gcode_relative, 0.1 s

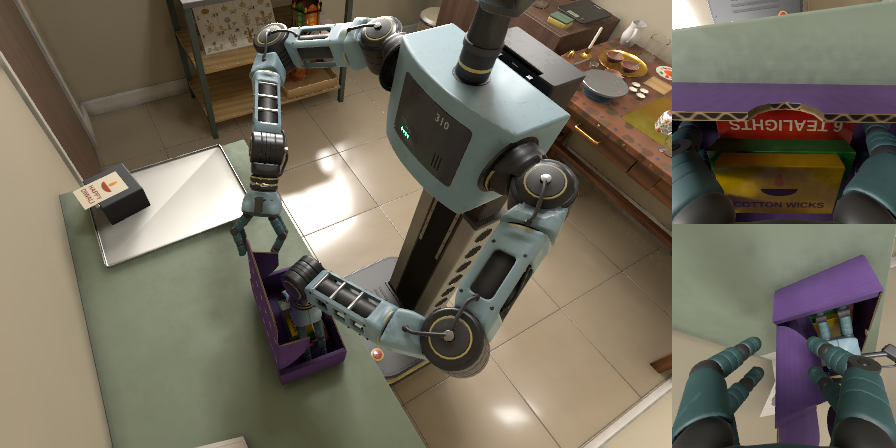R 465 -52 948, 38 55 -75, -84 55 -2, 46, tips 19 -31 131, 19 31 131, -19 36 131, -19 -31 131. L 427 94 803, 1 0 -100, 12 99 0, 112, tips 18 84 120, 19 -85 119, -19 -85 120, -19 84 120. Base. Camera 596 432 1723, -33 -49 -81, -87 48 7

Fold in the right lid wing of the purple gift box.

T1 G91 G1 X5.0 Y8.7 Z0.8 A3.0 B-1.3 C3.9 S31.3
T1 M100 (thumb) 0.0 4.6 -1.0
T1 M100 (index) 0.0 -6.7 -1.5
T1 M100 (middle) 0.0 -6.7 -1.0
T1 M100 (ring) 0.0 6.9 -1.5
